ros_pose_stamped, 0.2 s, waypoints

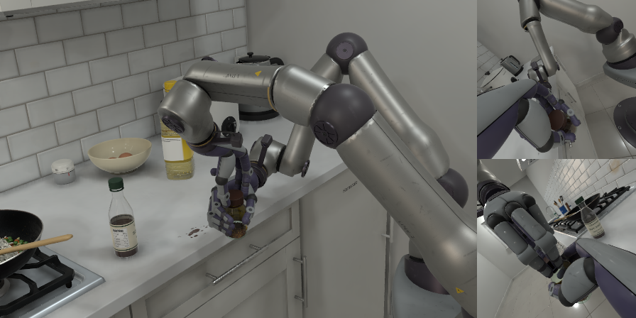R 450 -59 992, -30 90 -31, 95 32 0, 16, tips 15 36 134, 24 70 137, 6 67 135, -14 73 132. L 455 -70 1042, -3 -1 -100, 32 95 -2, 40, tips 11 -24 135, 25 -79 138, 5 -83 138, -11 -28 71. Camera 286 935 1505, 14 -92 -35, -99 -13 -7
right_pose: {position: {x: 0.4501, y: -0.0591, z: 0.9918}, orientation: {x: -0.474, y: -0.656, z: -0.342, w: 0.478}}
right_gripper: {position: 0.0158}
right_thumb: {thumb_x: 0.0149, thumb_y: 0.0364, thumb_z: 0.1341}
right_index: {index_x: 0.0241, index_y: 0.0698, index_z: 0.1367}
right_middle: {middle_x: 0.0055, middle_y: 0.0675, middle_z: 0.1354}
right_ring: {ring_x: -0.0137, ring_y: 0.0726, ring_z: 0.1323}
left_pose: {position: {x: 0.4546, y: -0.0695, z: 1.0424}, orientation: {x: -0.161, y: -0.987, z: 0.008, w: 0.011}}
left_gripper: {position: 0.0404}
left_thumb: {thumb_x: 0.0107, thumb_y: -0.0242, thumb_z: 0.1355}
left_index: {index_x: 0.0250, index_y: -0.0794, index_z: 0.1377}
left_middle: {middle_x: 0.0055, middle_y: -0.0829, middle_z: 0.1377}
left_ring: {ring_x: -0.0110, ring_y: -0.0278, ring_z: 0.0709}

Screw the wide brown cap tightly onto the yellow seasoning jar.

right_pose: {position: {x: 0.4509, y: -0.0601, z: 0.9923}, orientation: {x: -0.476, y: -0.654, z: -0.341, w: 0.479}}
right_gripper: {position: 0.0009}
right_thumb: {thumb_x: 0.0185, thumb_y: 0.0589, thumb_z: 0.1264}
right_index: {index_x: 0.0230, index_y: 0.0545, index_z: 0.1324}
right_middle: {middle_x: 0.0055, middle_y: 0.0605, middle_z: 0.1331}
right_ring: {ring_x: -0.0137, ring_y: 0.0645, ring_z: 0.1300}
left_pose: {position: {x: 0.4540, y: -0.0694, z: 1.0417}, orientation: {x: -0.161, y: -0.987, z: 0.005, w: 0.012}}
left_gripper: {position: 0.0510}
left_thumb: {thumb_x: 0.0161, thumb_y: -0.0189, thumb_z: 0.1363}
left_index: {index_x: 0.0252, index_y: -0.0844, index_z: 0.1379}
left_middle: {middle_x: 0.0055, middle_y: -0.0889, middle_z: 0.1377}
left_ring: {ring_x: -0.0109, ring_y: -0.0303, ring_z: 0.0873}
